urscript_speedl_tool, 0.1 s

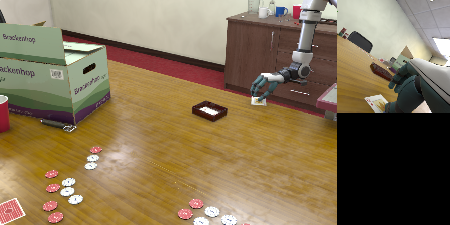R 377 608 1399, -60 76 -23, -72 -64 -26, 29, tips 14 24 125, 24 67 125, 6 67 126, -10 40 66. Camera 637, -1 44 90, 100 1 0

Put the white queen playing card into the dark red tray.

speedl(in_tool([0.017, 0.074, 0.001, 0.00, 0.00, 0.00]), a=5)
rq_move(154)
set_thumb([0.000, 0.000, 0.000])
set_index([0.000, 0.000, 0.000])
set_middle([0.000, 0.000, 0.000])
set_ring([0.000, 0.000, 0.000])
